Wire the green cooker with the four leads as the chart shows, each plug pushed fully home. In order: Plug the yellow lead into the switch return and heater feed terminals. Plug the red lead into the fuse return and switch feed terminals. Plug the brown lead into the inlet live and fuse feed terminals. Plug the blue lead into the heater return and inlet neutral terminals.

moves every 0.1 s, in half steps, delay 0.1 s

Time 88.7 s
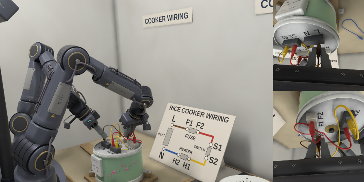C510 R484597555465579550417499444011e447508493 L460599559556581514476501597010e387504600

R508498501 L498514500
R508498501 L496516500e519506504
R508500501 L496520500e521508504
R508500501 L498522500
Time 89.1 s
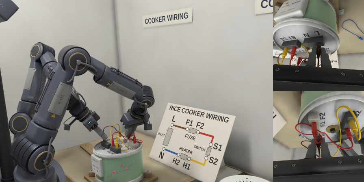C510 R486597556466579550417499444011e448508494 L460601559557581514476500597010e389504600

R506498499 L496518500
R504498500 L496520500
R502500500 L496518500
R500504500 L496514500
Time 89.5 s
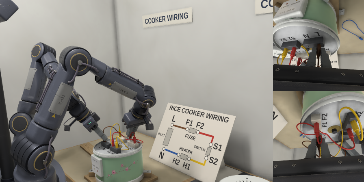C510 R487597556465579550417499444011e449509494 L460601559557581514476500597010e390505600

R498508498e499502506 L496508500
R498510498e499502508 L496504500
R498512498 L496500500
R498514500
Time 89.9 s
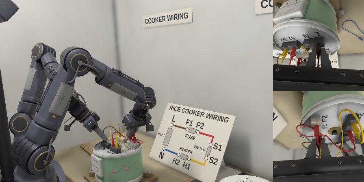C510 R487598556465579550417499444011e449509495 L460601559557581514476500597010e390505600

R498514500
R498516500
R498518500
R498522500
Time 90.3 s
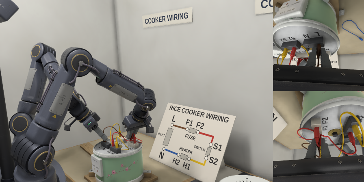C510 R487600556466579550417500444011e449510496 L460601559557581514476500597010e390505600

R498524500
R498524500
hold
R498520502
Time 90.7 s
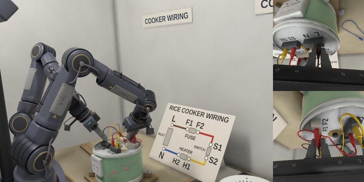C510 R487600555465579551417500444011e450510496 L460601559557581514476500597010e390505600

R498516502
R498512502
R498506500
R498504500
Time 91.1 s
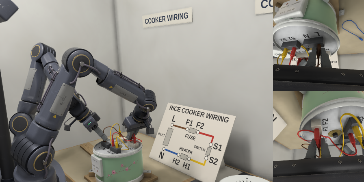C510 R487600556465579550417499444011e450510496 L460601559557581514476500597010e390505600

hold
hold
R498492502
R498482500
R498474500
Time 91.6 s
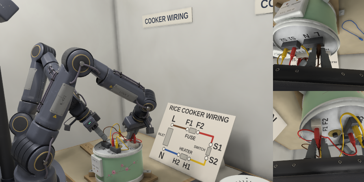C510 R487600556465580550417499444011e450510496 L460601559556581514476501597010e389505600

R496466500
R488460503
R480456504
R484448504
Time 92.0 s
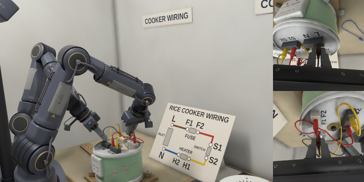C510 R486593556466579550417500444011e447508493 L460601559556581514476501597010e389505600

R492444501e479488490
R498464500
hold
hold
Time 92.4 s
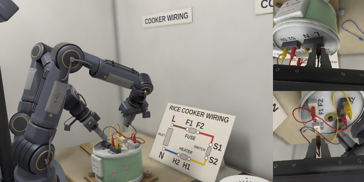C510 R485585556466579550417500444011e443505491 L460601559556581513476501597010e390505600

hold
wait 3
R496500498
hold
R496498500
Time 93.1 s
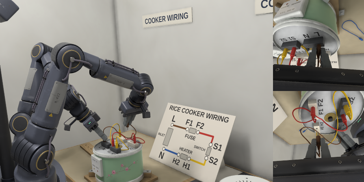C510 R485585556465579550417499444011e443505491 L460601559556581513476501597010e389505600

hold
hold
R498528498502502500500
R500554498
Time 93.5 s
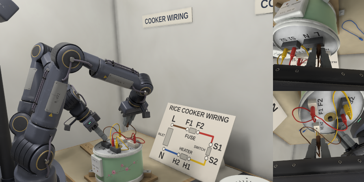C510 R484585557466579550417500444011e443505491 L460601559556581513476501597010e389505600

R500560498
R500546500
R508524497
R513508494
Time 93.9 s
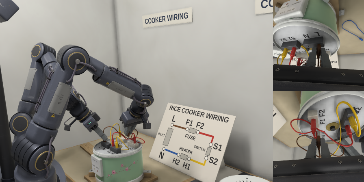C510 R485596556466579551417500444011e447508493 L460601559556581514476501597010e389505600

R512498497
hold
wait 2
R498500498498500500500
R498500498496498498500
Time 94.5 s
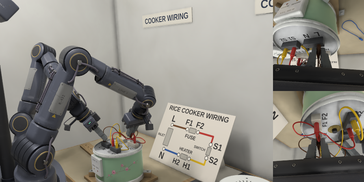C510 R487596556466579551417500445011e448509494 L460601559556581514476501597010e389505600

R498500498496498498500
hold
R498500498
R498504500
